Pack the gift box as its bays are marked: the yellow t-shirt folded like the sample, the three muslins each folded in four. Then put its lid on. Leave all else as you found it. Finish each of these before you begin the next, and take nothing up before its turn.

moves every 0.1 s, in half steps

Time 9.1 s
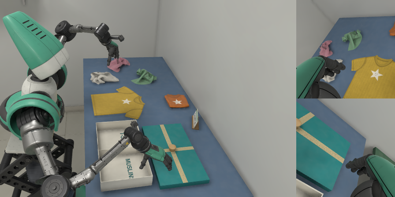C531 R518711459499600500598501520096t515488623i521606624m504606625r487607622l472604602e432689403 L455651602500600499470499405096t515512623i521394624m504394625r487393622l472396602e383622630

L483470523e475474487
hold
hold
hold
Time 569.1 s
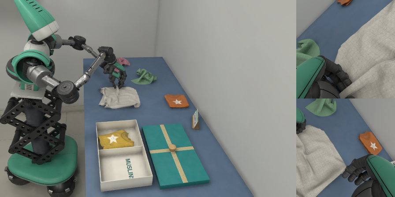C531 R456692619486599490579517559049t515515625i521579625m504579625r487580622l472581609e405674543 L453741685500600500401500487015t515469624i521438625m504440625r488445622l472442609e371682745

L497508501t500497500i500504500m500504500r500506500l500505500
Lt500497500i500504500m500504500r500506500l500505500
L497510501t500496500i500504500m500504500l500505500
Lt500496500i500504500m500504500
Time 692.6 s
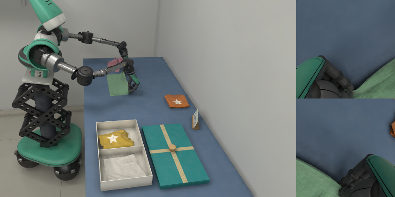C531 R477737671463593492590538520000t515543624i522552626m501550625r487546622l472549609e411684611 L461736742463593492409462481000t514460624i522450626m504452625r488453621l472451609e380682778

R532510508501500494500 L533512506501500494500
R522506505 L522506505
hold
hold
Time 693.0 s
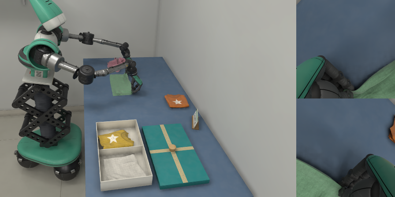C531 R483739672465593493591535520000t515543624i522552626m501550625r487546622l472549609e412684615 L467738744466594493408465481000t514460624i522450626m504452625r488453621l472451609e382683775

L498500499501500498500
hold
hold
R500500500 Lt506459476
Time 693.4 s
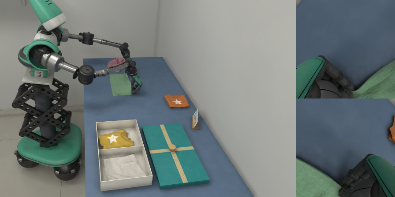C531 R483739672466594493591535520000t515543624i522552626m501550625r487546622l472549609e412684615 L467738744466594493408466481000t514460624i522450626m504452625r488453621l472451609e382683775

Rt505533482i497478490m503492495r500504500l500503501 Lt505466482i497520490m501508495r499497501l500497500
Rt502510494i498498498m502503498r499515502l499512502 Lt502488494i499500499m500494499r500492500l499488501
Rt501486500i499513499m501514500r500518500l499518501 Lt501511500i499485500m500485500r500481500l499481501
Rt501480501i500516500m500518500r500516500l500517500 Lt501517500i499481499m501481500r500480500l500481500
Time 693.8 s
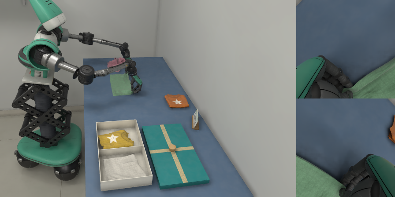C531 R483739672466594493591535520000t514543622i521556626m503556625r487559623l471559610e412684615 L467738744466594493408466481000t514459623i521445626m503446625r488445622l471440610e382683775

Rt502476502i500518499m502516500r501509499l501510499 Lt501521501i499481498m502482500l501488499
Rt500488501i500509500m502508500r500507499l501507499 Lt500511500i500491499m501490500r500493500l501494499
Ri500502499m501502500 Lt500503500i500498500m500497500
Rt500501500
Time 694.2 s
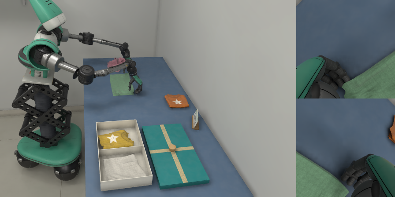C531 R483739672466594493591535520034t515522625i521571626m504571625r487569621l472571609e412684615 L467738744466594493408466481033t515477624i521429625m504429625r487430622l472428609e382683775

Rr500501500 Li500501501
Rt500501500
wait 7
R500480500501500494500t500496500i500504500m500504500r500504500l500504500 L500480500500500496500t500504500i500496500m500495500r500495500l500495500
R503462499501500489500t500491500i500509500m500509500r500510500l500510500 L502460501502498492500t500510500i500490500m500490500r500490500l501491500
R504450497502500488500t500487500i500512500m500512500r500513500l500513500 L503448504501498489500t500513500i500487500m500487500r500487500l501489500e494476520
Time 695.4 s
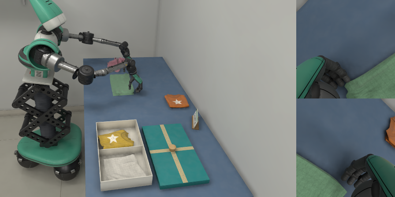C531 R483735672469595493593532520039t515520625i521574625m504574625r487574622l472576609e412683613 L468735744469595493407468480039t515480624i521426626m504426625r488425622l472423609e381682777

R498450499503500490500 L497450501501500489500i500491500
R475450496503494490500i500505500m500505500l501504500 L482450495501508489500t500505500l500495500
R448450495503486490500l501501500 L464450487501516489500
R430448492503480490500e476488431 L454448485500520491500
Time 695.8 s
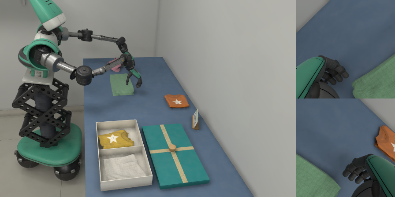C531 R481727671476597494594525523057t515511625i521583625m504583625r487584621l472586609e410682605 L466726743475597495405475483058t515490624i521417626m504417625r487416622l473415609e378678783

R425448492505480491500e474486434 L450446483500520491500
R427448493505480491500e472486438 L450448483500520491500
R427450493505480491500 L452450484501520489500
R430448492505478491500 L452450484498520490500
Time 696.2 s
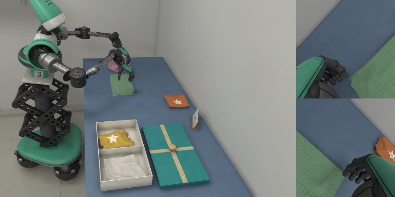C531 R465715670485599494591516538058t515510625i521583625m504583625r487584621l473586609e404679592 L455715740483599499401483498058t515490624i521417626m504417625r487416622l473414609e372676791

R428448491505480491500 L452450484498520490500
R427448493505480491500 L449450484500520491500
R431452493502482492500 L454454485500518491500
R457468495502486496500 L469468490501512494500
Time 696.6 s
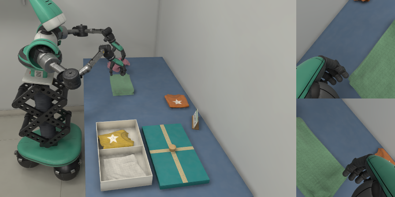C531 R451705668493600495586508551058t515510625i521583625m504583625r487584621l473586609e398676583 L446705737491600501401491511058t515490624i521417626m504417625r487416622l473414609e366674796

R483486498 L488488496
hold
hold
hold
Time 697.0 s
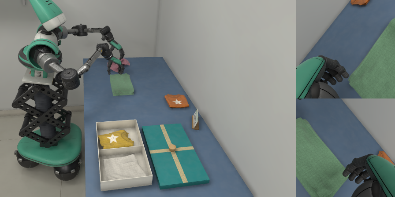C531 R449703668493600496584508553058t515510625i521583625m504583625r487584621l473586609e397676582 L444703736491600501401491514058t515490624i521417626m504417625r487416622l473414609e365674797

R497504510501488498500 L509502491498512499500
R493508521501474498500 L518506483496524498500
R495514527501468498500 L526512477497530496500e513502489
R495514527503468499500 L527512478499532497500
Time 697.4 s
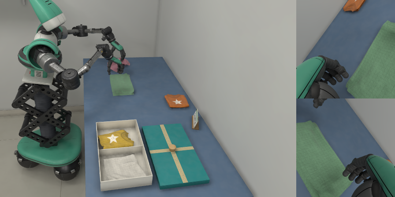C531 R448704671494600495578507562058t515510625i521583625m504583625r487584621l473586609e398677583 L446704734492600501403492524058t515490624i521417626m504417625r487416622l473414609e367674796

R495512527504466497500 L526510480499532497500
R493512526504466497500 L523510478497532496500
R493512526504468497500 L523510478497530496500
R493512526503468499500 L526510477497530496500
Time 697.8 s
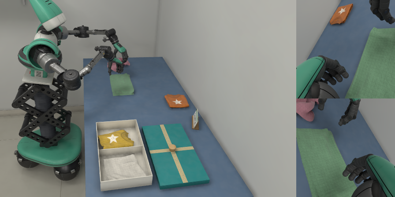C531 R447708677497600497559505580058t515510625i521583625m504583625r487584621l473586609e399679585 L452707729495600502412495547058t515490624i521417626m504417625r487416622l473414609e370676792

R495512527501468498500 L527510478497530496500
R493512526502466496500e510504515 L526510477497532496500
R493512526504466497500 L525510479499532497500
R496512525504468497500 L523512478499530497500
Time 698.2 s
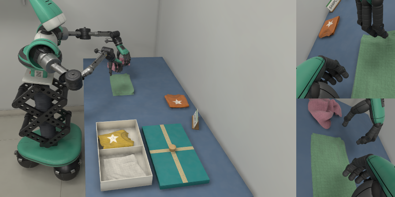C531 R446710681499600497542503591058t515510625i521583625m504583625r487584621l473586609e401680588 L457709725497600501423497563058t515490624i521417626m504417625r487416622l473414609e375677787

R498520529503468499500 L525518475497530496500
R499528531500470500500 L524530472496530498500
R502534535500470500500 L525536470498530499500
R502536535500470500500 L523536469498530499500
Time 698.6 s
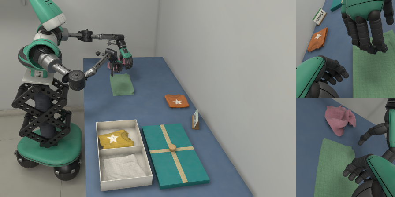C531 R446715688500600498518502598058t515510625i521583625m504583625r487584621l473586609e404683594 L463714719498600500440499580058t515490624i521417626m504417625r487416622l473414609e380680780

R503536533502470501500 L523534469499532497500
R503534533502470501500 L525534470499532497500
R502534535500470500500 L525534470498530499500
R502534535501470498500 L525534470500530500500
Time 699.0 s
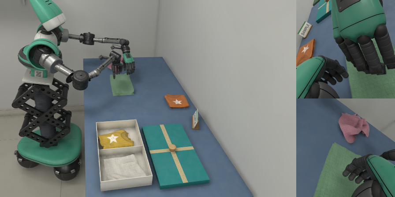C531 R446722694500600499499501600058t515510625i521583625m504583625r487584621l473586609e407687602 L468720714499600500457500590058t515490624i521417626m504417625r487416622l473414609e386682769

R502534535501470498500 L525534470498530499500
R504532531500472500500 L522532471499528497500
R500520521500480500500 L514522482499518497500
L506508494501508498500
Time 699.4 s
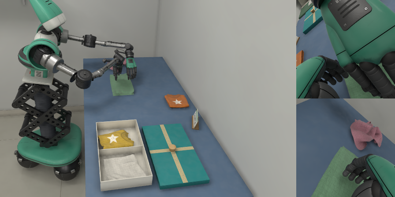C531 R447729701500600499478501597058t515510625i521583625m504583625r487584621l473586609e409690610 L473728707499600499476501597058t515490624i521417626m504417625r487416622l473414609e391681755

hold
hold
R500500500
R500508500 L500508500
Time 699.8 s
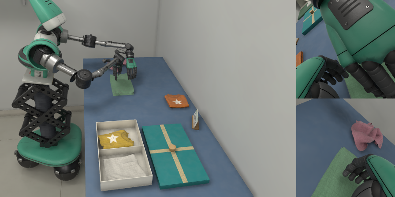C531 R447729702500600499477501597058t515510625i521583625m504583625r487584621l473586609e409690610 L473728708500600499477500597058t515490624i521417626m504417625r487416622l473414609e391681754

R500524500 L500522500
R500536500 L500534500
R501540498e496508498 L500540500
R501538498 L500540500
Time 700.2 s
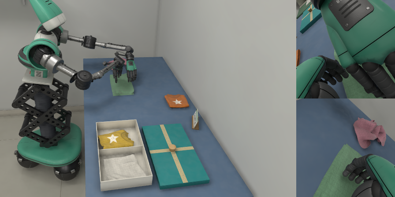C531 R447735702500600499477501597058t515510625i521583625m504583625r487584621l473586609e408692611 L473734708500600499477500597058t515490624i521417626m504417625r487416622l473414609e391683753

R501538498 L499540502
R497530501 L500530500499500497500
R499516502
R500504500
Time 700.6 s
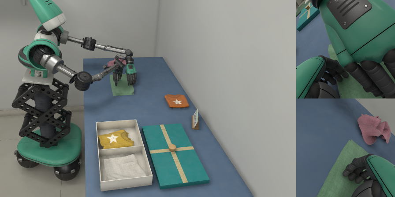C531 R447741702500600499477501597058t515510625i521583625m504583625r487584621l473586609e408694611 L473740708500600499477501597058t515490624i521417626m504417625r487416622l473414609e390686752

hold
hold
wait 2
R500500500 L500502500
R500504500 L500504500
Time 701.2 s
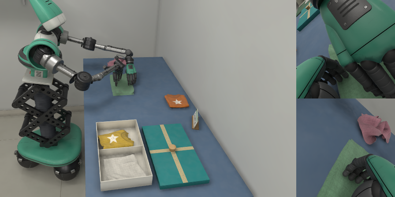C531 R447741701500600499477501597058t515510625i521583625m504583625r487584621l473586609e408694611 L473740708501600499477501597058t515490624i521417626m504417625r487416622l473414609e390686752

R500506500 L498508499
R498508499 L498508499
R498508499 L500508500
R500510500 L499510502
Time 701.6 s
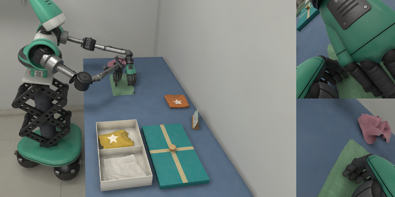C531 R447742701501600500477500597058t515510625i521583625m504583625r487584621l473586609e407694611 L473741708501600499477501597058t515490624i521417626m504417625r487416622l473414609e390686751

R500510500
hold
Li501499500m501500501
Rt500501500
Ri500501501m501501501
hold
Rm501502501 Lt500499501
Rt500501500i500502500
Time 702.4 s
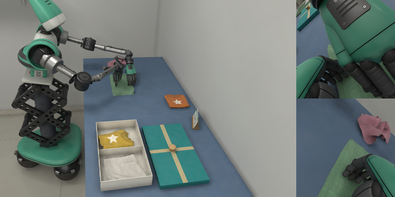C531 R447742702501600500477500597058t515510625i521582626m504583625r487584621l473586609e407694611 L473741708501600499477501597059t515490624i521417626m504417625r487416622l473414609e390686751

R501510498499500502500m500502500 L499510502501500503500
Lt501499500
R500510500500500500500i500502500 Lm500499500
Rt500501500
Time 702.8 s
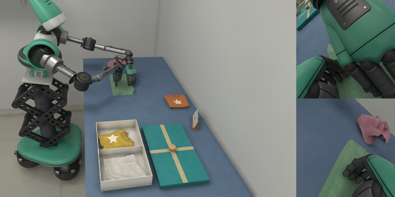C531 R447742702501600501478499597059t515510624i521584626m504584625r487584621l473586609e407694611 L473741708501600499477501597058t515490625i521416626m504417625r487416622l473414609e390686751

hold
Lm499499500
Lt501499500i499500500
hold
Ri500501499 Li500501500m500500501
Rt500506500i500496500m500495500r500495500l500495500 Lt501495500i500505500m500505501r500505500l500504500
Rt500505500i500495500 Lm500505500
Ri500495500r500495500 Li500505500m500505500r500505500l500504500
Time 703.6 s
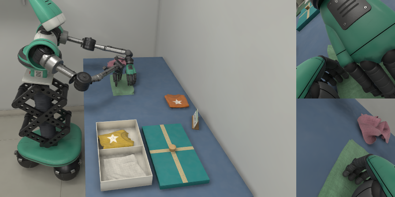C531 R447742702501600501478500597055t515511624i521582625m504581625r487580621l473582609e407694611 L473741707501600499477501597054t515488624i521420625m504419625r488419622l473418609e390686751

Rt500505500i500495500m500495500r500495500l500496500 L501510503t500495500i500505500m500505500r500505500l500504500
Ri500495500m500495500r500495500l500496500 Li500505500m500505500r500505500l500504500
Ri500495500m500495500r500495500l500496500 Li500505500m500505500r500505500l500504500
Rt501505500i500495500m500495500r500495500l500496500 Lt500495500i500505500m500505500r500505500l500504500
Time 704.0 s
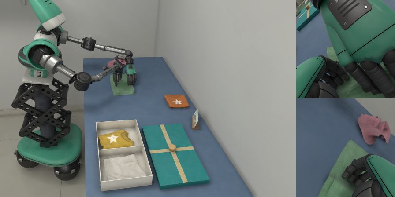C531 R447742702501600501478500597049t514513624i521577625m504577625r487575622l473578609e407694611 L473741707501600499477501597047t514486624i521424626m504424625r488424622l473422609e390686751

Rt501505500i500495500m500495500r500495500l500496500 Li500505500m500505500r500505500l500504500
Rt501505500i500495500m500495500r500495500l500496500 Lt501495500i500505500m500505500r500505500l500504500
Rt500505500i500495500m500495500r500495500l500496500 Lt501495500i500506500m500505500r500505500l500504500
Rt500505500i500495500m500495500r500495500l500495500 Lt501495500i500506500m500505500r500505500l500505500
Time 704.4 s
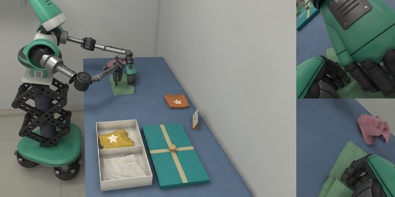C531 R447742702501600501478500597040t515516624i521571625m504570625r487568622l473572609e407694611 L473741707501600499477501597037t515482624i521429626m504431625r488431622l472427609e390686751

Rt500506500i500495500m500495500r500495500l500495500 Lt500495500i500506500m500505500r500506500l500505500
Rt501506500i500495500m500495500r500495500l500495500 Lt500495500i500506500m500505500r500506500l500505500
Rt501506500i500495500m500495500r500495500l500495500 Lt500494500i500506500m500505500r500506500l500505500
Rt501506500i500495500m500495500r500495500l500495500 Lt500494500i500506500m500505500r500506500l500505500
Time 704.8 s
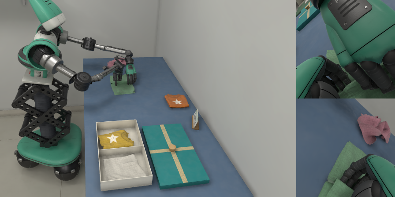C531 R447742702501600501478500597030t514520624i521565625m504564625r487562622l472566609e407694611 L473741707501600499477501597026t514477625i521436626m504437625r488438622l472433609e390686751

Rt501506500i500495500m500495500r500495500l500495500 Lt501494500i500506500m500505500r500506500l500506500
Rt500506500i500495500m500495500r500495500l500495500 Lt501494500i500506500m500505500r500506500l500506500
Rt500507500i500495500m500495500r500495500l500495500 Lt501494500i500506500m500505500r500506500l500506500
Rt500507500i500495500m500495500r500495500l500494500 Lt500494500i500506500m500505500r500506500l500506500
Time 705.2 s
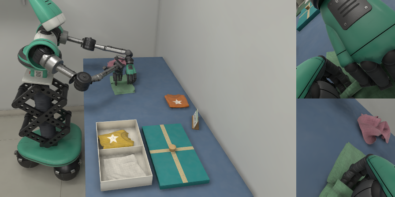C531 R447742702501600500478500597020t515524625i521560625m504559626r487557622l472561609e407694611 L473741707501600499477501597015t515472625i521442626m504442625r487445622l472440609e390686751

Rt501507500i500495500m500495500r500495500l500494500 Lt500494500i500507500m500505500r500506499l500506500
R500510500t501507500i500495500m500494500r500494500l500494500 Lt500493499i500507499m500505500r500506499l500506500
Rt501507500i500495500m500494500r500494500l500494500 Lt500492499i500503499m500505500l501506500
Rt501507500i500494500m500494500l500495500 Lt500496499m500505500l501505500
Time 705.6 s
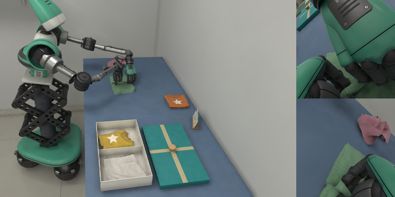C531 R447742702501600501478500597007t514531625i521554626m504552626r487550622l472552610e407694611 L473741707501600499477501597005t515468625i521447626m504448626r487452621l472448610e390686751

R501510498t501508499i500494499m500494499 Lt500496499i500503499m500501500r500501500
Rt501504499i500494499 Lt502481494i499512496m501504498
Rt502520494i499491497m500494497 L501510503t504467485i498520491m501507495
Rt504535485i498483492m501490494 Lt506458478i498524488m501511494
